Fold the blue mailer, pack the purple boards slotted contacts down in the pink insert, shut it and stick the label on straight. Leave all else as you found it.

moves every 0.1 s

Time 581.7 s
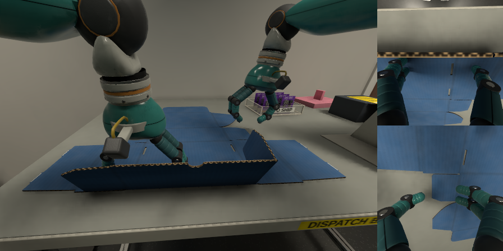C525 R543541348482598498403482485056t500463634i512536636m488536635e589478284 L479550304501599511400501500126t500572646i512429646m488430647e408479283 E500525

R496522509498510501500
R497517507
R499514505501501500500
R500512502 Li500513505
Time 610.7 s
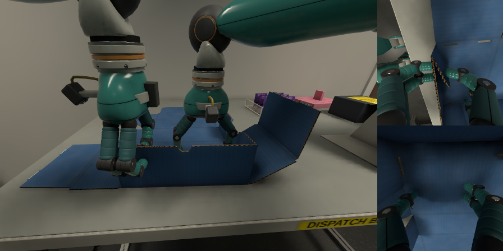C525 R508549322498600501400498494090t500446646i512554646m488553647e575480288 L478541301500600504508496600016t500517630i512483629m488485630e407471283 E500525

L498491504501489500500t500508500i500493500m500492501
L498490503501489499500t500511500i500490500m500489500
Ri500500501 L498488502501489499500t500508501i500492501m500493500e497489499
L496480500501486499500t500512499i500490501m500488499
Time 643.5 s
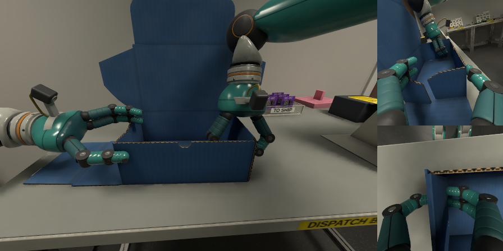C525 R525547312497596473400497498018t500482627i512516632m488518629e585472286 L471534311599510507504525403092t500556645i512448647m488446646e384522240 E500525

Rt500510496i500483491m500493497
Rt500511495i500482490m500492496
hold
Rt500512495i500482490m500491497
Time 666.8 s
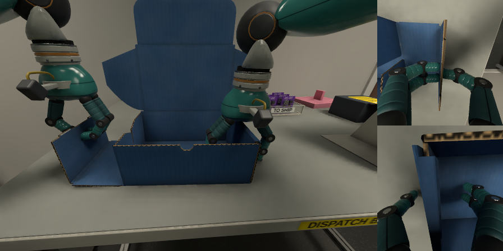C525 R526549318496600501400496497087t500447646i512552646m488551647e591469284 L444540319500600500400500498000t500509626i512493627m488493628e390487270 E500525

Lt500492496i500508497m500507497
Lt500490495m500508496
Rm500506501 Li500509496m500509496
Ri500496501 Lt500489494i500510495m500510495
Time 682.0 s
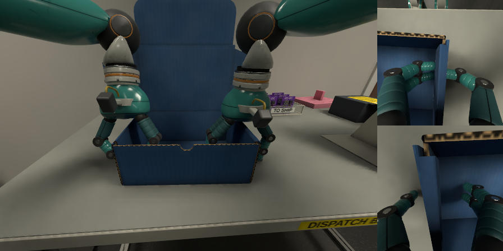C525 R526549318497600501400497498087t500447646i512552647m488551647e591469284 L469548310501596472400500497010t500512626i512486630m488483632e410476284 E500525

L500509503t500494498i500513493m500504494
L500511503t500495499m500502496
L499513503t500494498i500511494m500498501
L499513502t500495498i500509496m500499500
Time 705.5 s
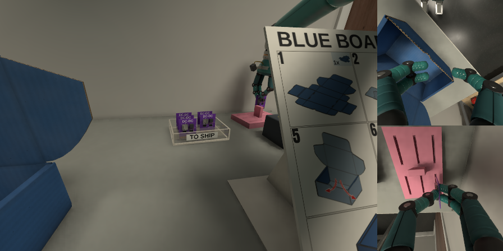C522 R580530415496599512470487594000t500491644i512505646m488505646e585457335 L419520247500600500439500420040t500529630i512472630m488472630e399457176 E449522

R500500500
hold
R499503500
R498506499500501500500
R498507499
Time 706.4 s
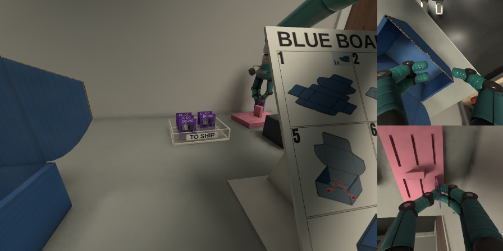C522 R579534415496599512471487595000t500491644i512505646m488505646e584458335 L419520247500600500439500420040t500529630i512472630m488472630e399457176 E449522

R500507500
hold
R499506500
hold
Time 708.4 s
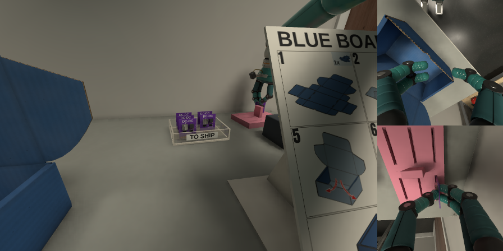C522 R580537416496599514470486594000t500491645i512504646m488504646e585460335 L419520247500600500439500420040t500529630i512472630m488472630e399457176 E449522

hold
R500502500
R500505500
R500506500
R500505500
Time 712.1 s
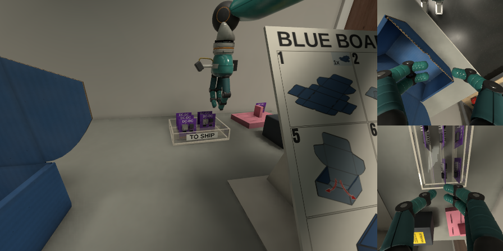C522 R525529369500600502481498598013t500484645i512514646m488514646e587450332 L419520247500600500439500420040t500529630i512472630m488472630e399457176 E449522

R461500469497502500500e479499509
R469503473498501500500e481500508
R477501481
R488503489
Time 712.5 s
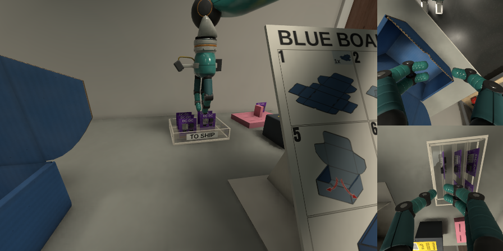C522 R510529357500600500483500599013t500484645i512514646m488514646e579449335 L419519247500600500439500420040t500529630i512472630m488472630e398457176 E449522

hold
hold
hold
R484503500507499501500
R468506501512499502500
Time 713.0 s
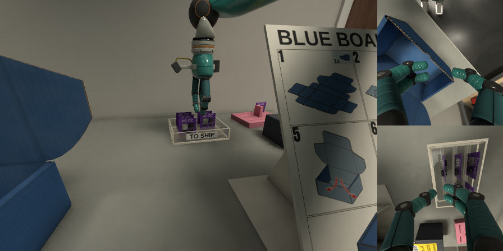C522 R507530357499600504483496598013t500484645i512514646m488514646e576449336 L419519247500600500439500420040t500529630i512472630m488472630e398457176 E449522

R469508501509499502500
R480511502
R491512502
R498512502
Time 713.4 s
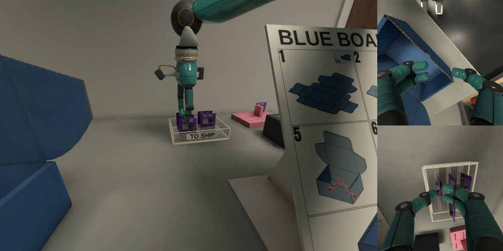C522 R498533358498599512482488598013t500484645i512514646m488514646e568451339 L419520247500600500439500420040t500529630i512472630m488472630e399457176 E449522

R500511501
R500510500
R500506500
hold
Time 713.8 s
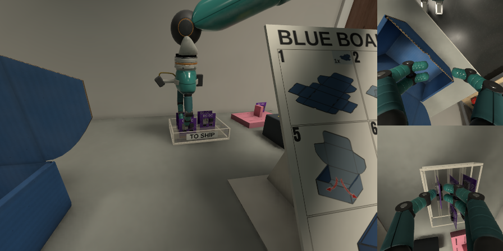C522 R497538358498599512482488598013t500484645i512514646m488514646e567453339 L419519247500600500439500420040t500529630i512472630m488472630e398457176 E449522

hold
Rt500504500i500497500m500496500
Rt500505500i500496500m500495500
Rt500505500
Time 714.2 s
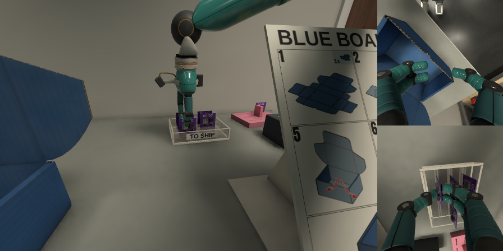C522 R497538358498599512482488598007t500487646i512512646m488511647e567453339 L419519247500600500439500420040t500529630i512472630m488472630e398457176 E449522

Rt500499500i500496500m500495500
Rt500499500i500496500m500495500
Ri500496500m500495500
Ri500496500
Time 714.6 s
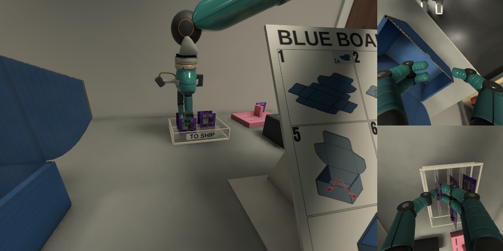C522 R497538358497599512482488598004t500486646i512508646m488507647e567453339 L419519247500600500439500420040t500529630i512472630m488472630e398457176 E449522

Rt500502499i500501500m500499499
Rt500507497i500498499m500496498
hold
Rt500506498i500497499m500495498
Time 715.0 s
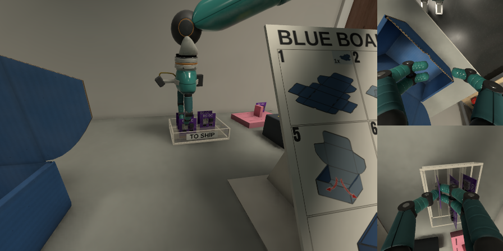C522 R497538358498599512482488598000t500490644i512507646m488506646e567453339 L419520247500600500439500420040t500529630i512472630m488472630e398457176 E449522

R500499500i500497499m500495498
R500497500t500505498i500496498m500494497
R500495500t500506498i500496498m500493497
R500493500t500507497i500495498
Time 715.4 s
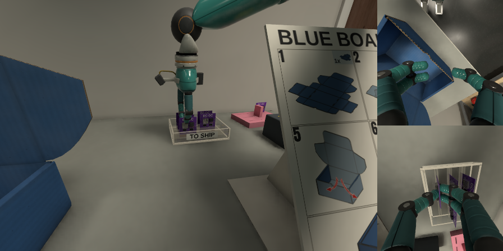C522 R497537358498599512482488598000t500491644i512506646m488506646e568452339 L419519247500600500439500420040t500529630i512472630m488472630e398457176 E449522

R499487500m500492497
R499480500t500508496i500494497m500491496
R500473501t500509496i500493497m500490496
R502468502
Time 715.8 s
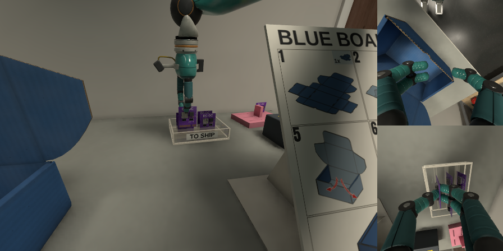C522 R497526358497599512482488598000t500491644i512506646m488506647e570450338 L419519247500600500439500420040t500529630i512472630m488472630e398457176 E449522

R510466509t500510496i500491496m500489495
R521470517
R531482524500499500500t500512494i500490495m500488494
R538494529500498500500
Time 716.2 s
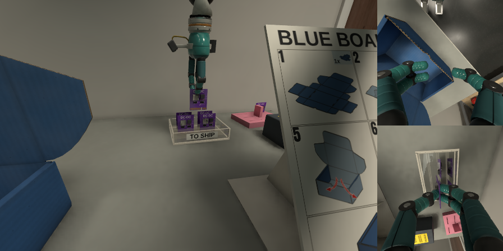C522 R508516367497599512481488597000t500491644i512506646m488505647e578448335 L419520247500600500439500420040t500529630i512472630m488472630e398457176 E449522

R540500531500497500500
R540500531501497500500
R540500531501497499500
R540500531
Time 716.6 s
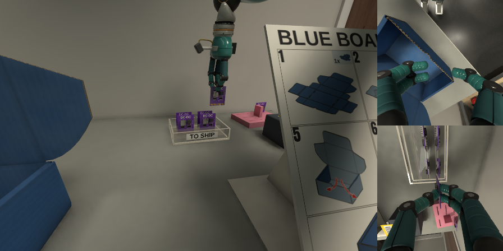C522 R526516381497599513477487596000t500491644i512506646m488505647e588448331 L419519247500600500439500420040t500529630i512472630m488472630e398457176 E449522

R541500531501498500500
R541500531501497501500
R540500531501497500500
R539500531501497500500
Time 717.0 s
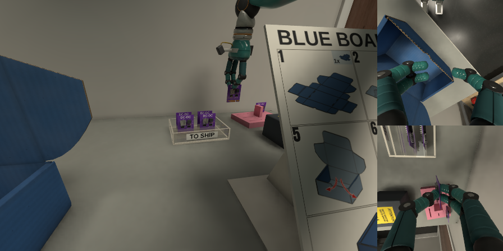C522 R544516395496599514473486595000t500491644i512506646m488505647e592448329 L419519247500600500439500420040t500529630i512472630m488472630e398457176 E449522

R540500531
R539501529500498500500i500489495m500487493
R529508522
R518514514
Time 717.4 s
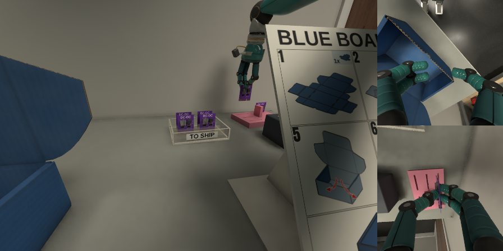C522 R558519406495599513471486595000t500491644i512506646m488505647e591450330 L419519247500600500439500420040t500529630i512472630m488472630e398457176 E449522

R508510507501500499500
hold
hold
hold
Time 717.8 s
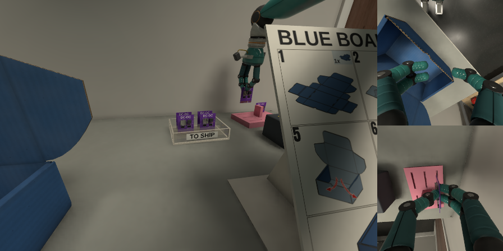C522 R560520407496599514471485594000t500491644i512506646m488505647e590451330 L419519247500600500439500420040t500529630i512472630m488472630e398457176 E449522

R499516503
R498530506
R499529505
R500520502
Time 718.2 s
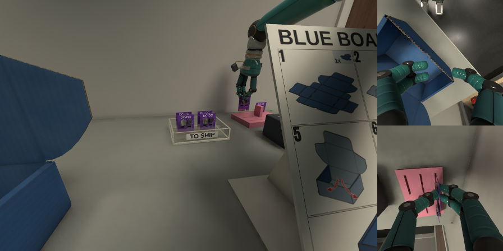C522 R559531409496599514471485595000t500491644i512506646m488505647e588453333 L419520247500600500439500420040t500529630i512472630m488472630e398457176 E449522

R500512500
R500508499
R500507500
R500507500
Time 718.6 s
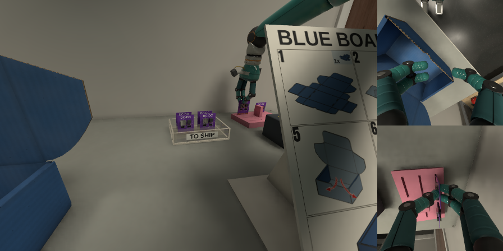C522 R559535409496599514471485594000t500491644i512506646m488505647e587455333 L419519247500600500439500420040t500529630i512472630m488472630e398457176 E449522

R500507500
R500507500
R500504500
hold
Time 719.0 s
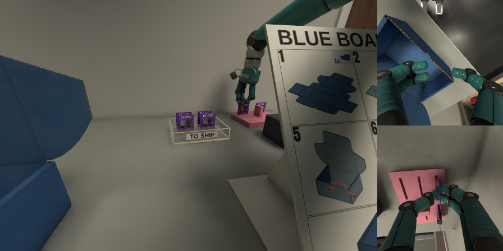C522 R559537409496599514471485594000t500491644i512506646m488505647e586456334 L419519247500600500439500420040t500529630i512472630m488472630e398457176 E449522

hold
R500504500
R500508500t500509496i500492496m500490495
R500507500t500503499i500497499m500496499
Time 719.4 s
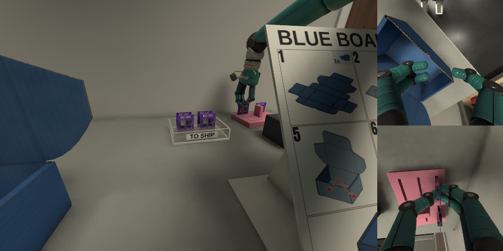C522 R559538409496599514471485594000t500492644i512506646m488506647e586456334 L419519247500600500439500420040t500529630i512472630m488472630e398457176 E449522

Rt500499500i500501500m500501500
Rt500497500i500502500m500502500
Rt500496501i500504500m500504500
R500503500t500494501i500504500m500505500
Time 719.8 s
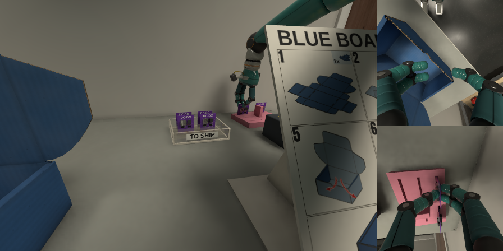C522 R559538409496599514471485594000t500491643i512508646m488508647e586456334 L419520247500600500439500420040t500529630i512472630m488472630e398457176 E449522

hold
Rt500493501i500502500
R500500500t500494502m500501500
R500489500
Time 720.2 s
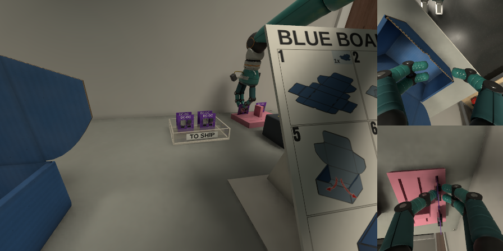C522 R559538408496599514471485594010t500485644i512511646m488511647e586456334 L419520247500600500439500420040t500529630i512472630m488472630e398457176 E449522

R499477499t500496502
R495475493t500501500i500502500m500503500
R489481486499501500500t500502500i500503500
R481489476497502499500t500502500
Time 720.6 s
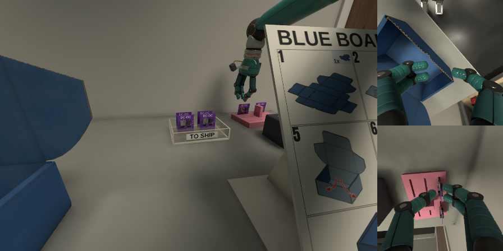C522 R556529404496599513472486595012t500485645i512513646m488514647e589453332 L419519247500600500439500420040t500529630i512472630m488472630e398457176 E449522

R474495468496503499500
R472499465496504499500
R471500464496504499500
R472500464495503499500
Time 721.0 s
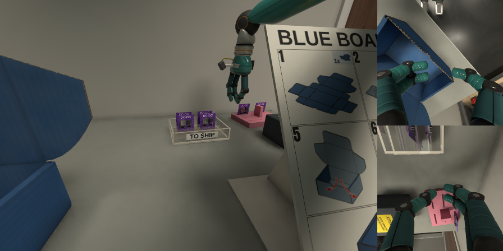C522 R544528390498600508476491597012t500485645i512514646m488514647e592450329 L419519247500600500439500420040t500529630i512472630m488472630e398457176 E449522

R472500465495503499500
R472501465495504499500t500499501
R472500465495504499500
R477502471
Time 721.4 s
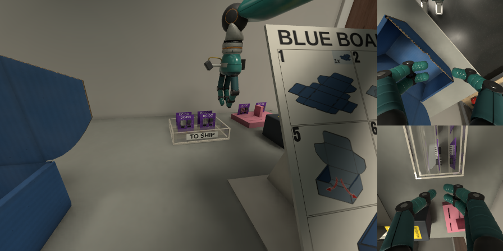C522 R531528372500600501482499598013t500484646i512514646m488514647e590450330 L419519247500600500439500420040t500529630i512472630m488472630e398457176 E449522

R483503478
R491503488499500500500
hold
hold
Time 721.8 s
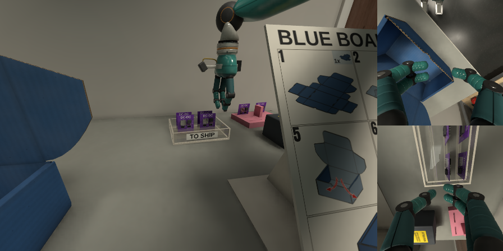C522 R527529368500600500482500598013t500484646i512514646m488514647e589450331 L419519247500600500439500420040t500529630i512472630m488472630e398457176 E449522

hold
R481502502507500502500e491499504
R464505503512500503500e481502509
R466508503509500502500e480504510
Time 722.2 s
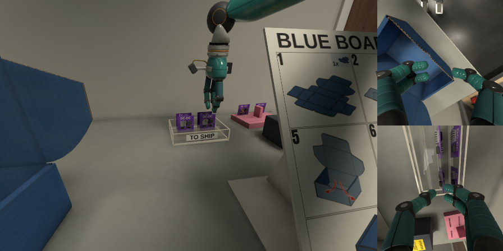C522 R518531369498599510482489598013t500484646i512514646m488514647e586451333 L419520247500600500439500420040t500529630i512472630m488472630e399457176 E449522

R479514502
R490510503
R498512501
R501512500
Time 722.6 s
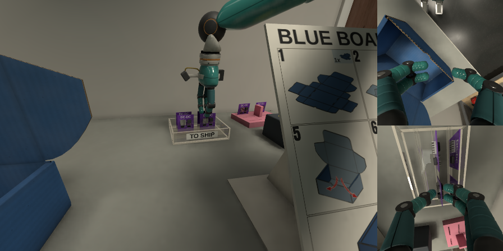C522 R514536370498599512482488598013t500484646i512514646m488514647e580453336 L419519247500600500439500420040t500529630i512472630m488472630e398457176 E449522

R500510500
R500506500
hold
hold
Rt500506500i500496501m500495500
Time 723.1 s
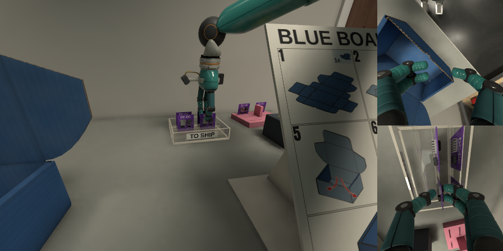C522 R514538370497599512482488598013t500484646i512514646m488514647e580453336 L419519247500600500439500420040t500529630i512472630m488472630e398457176 E449522

hold
Rt500506499i500496500m500495500
Rt500506500i500494500m500494500
Rt500501500i500494500m500499500
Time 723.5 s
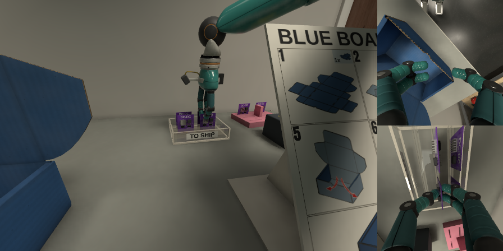C522 R514538370497599512482488598002t500490646i512509647m488510647e580453336 L419519247500600500439500420040t500529630i512472630m488472630e398457176 E449522

Ri500494500
Rt500505498i500497498m500495498
Rt500512495i500493496m500491496
Rt500517492i500490494m500487495
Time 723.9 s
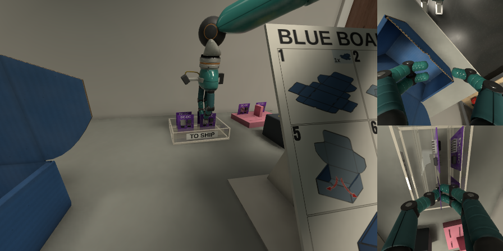C522 R514538370497599512482488598000t500493645i512507647m488507646e580453336 L419519247500600500439500420040t500529630i512472630m488472630e398457176 E449522

Rt500515492i500489494m500488494
R500500500t500515492m500487494
R500498500
R500496500
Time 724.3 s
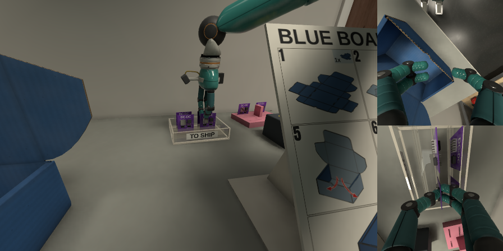C522 R514537370497599512482488598000t500494645i512508647m488508647e580453336 L419519247500600500439500420040t500529630i512472630m488472630e398457176 E449522

R500494500
R500490500
R500484500
R499477500
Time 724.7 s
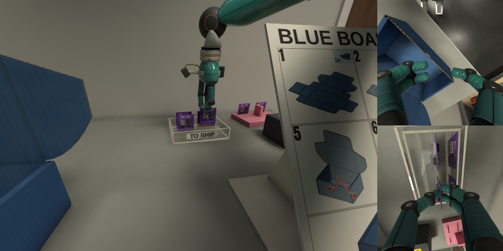C522 R514532370497599512482488598000t500494645i512508647m488508647e581452335 L419519247500600500439500420040t500529630i512472630m488472630e398457176 E449522

R499470500
R506466504
R518466510
R529475514500499500500
